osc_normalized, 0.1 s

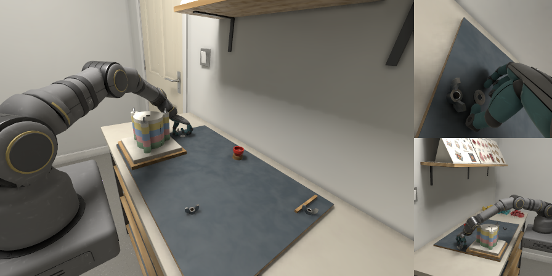R 549 339 14, -3 -5 -100, 91 -42 0, 22, tips 14 15 91, 14 63 92, 6 37 62. Base. Camera 169 -379 409, 53 72 -45, 82 -57 5

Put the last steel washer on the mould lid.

[0.002, 0.001, -0.003, 0.000, 0.000, 0.000, 0.45, 0.000, 0.000, 0.000, 0.000, 0.000, 0.000, 0.000, 0.000, 0.000, 0.000, 0.000, 0.000]
